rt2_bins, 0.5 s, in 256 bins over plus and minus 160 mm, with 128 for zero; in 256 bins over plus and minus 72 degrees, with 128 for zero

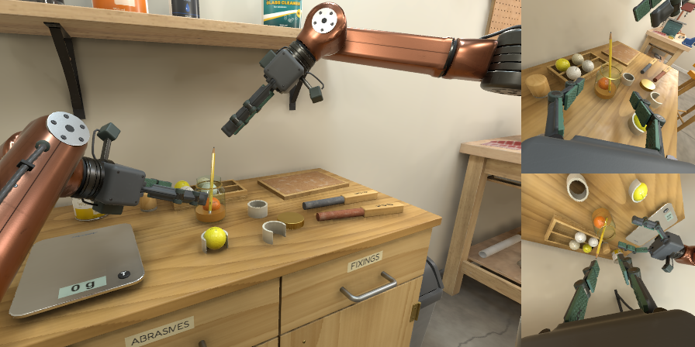R 745 38 218, 35 61 -71, -83 56 8, 44. L 725 168 88, 43 -81 -41, -88 -47 0, 102. Camera 149 270 303, 86 -42 -29, -44 -90 0

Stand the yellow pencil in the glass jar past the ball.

1 128 128 128 128 128 128 174 128 128 128 128 128 128 67
